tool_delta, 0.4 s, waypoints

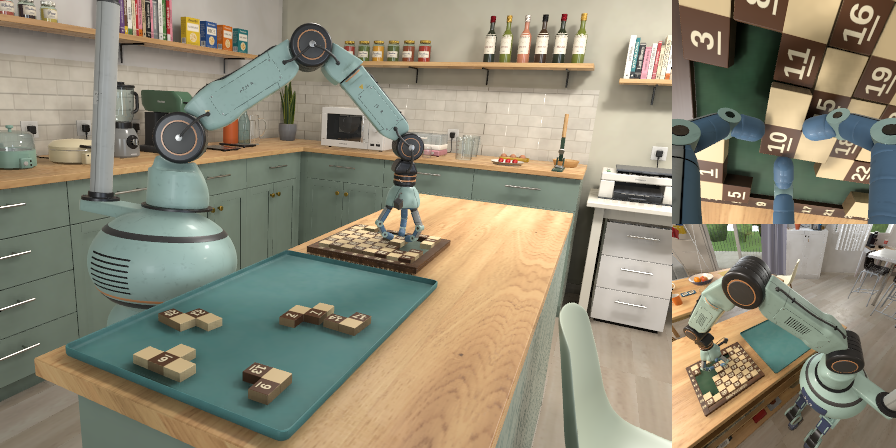R 190 360 1332, -1 100 1, -71 -1 71, 36, tips 0 -26 133, 23 12 133, -22 12 133. Base. Camera 1245, 1 24 97, 100 -5 0

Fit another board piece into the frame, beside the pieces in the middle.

R501500505500500500485t500501499i495498497m505499497 B500500500
